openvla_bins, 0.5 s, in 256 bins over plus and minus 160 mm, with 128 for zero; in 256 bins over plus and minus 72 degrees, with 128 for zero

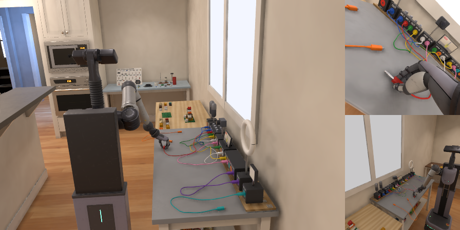R -58 220 1918, 4 88 47, 100 -3 -2, 11, tips 13 27 105, 18 50 106, 3 51 106, -10 49 102. Base. Camera 1582, -4 -96 -29

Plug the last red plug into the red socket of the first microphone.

135 99 114 128 133 130 0 130 144 122 127 123 125 128 123 126 128 125 127 128 128 128
